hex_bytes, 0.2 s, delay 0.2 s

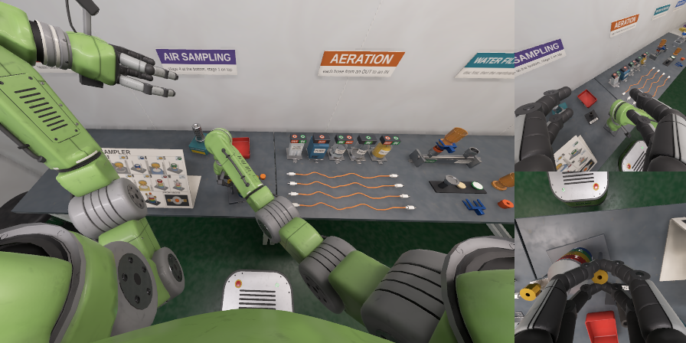R -123 659 405, 1 100 0, -100 1 7, 0, tips 19 -4 146, 18 5 146, -18 6 146, -18 -3 145. L -234 205 417, 56 57 60, 73 0 -68, 85, tips 18 50 147, 18 -50 147, -18 -50 147, -18 50 147. Base. Camera 799, 0 82 57, 100 0 0

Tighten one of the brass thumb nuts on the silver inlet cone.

80B80D7FE7F2818D77FFF80080080080080080080080080080080080080080080080080080053A800800800800800800800800800800800800800800800
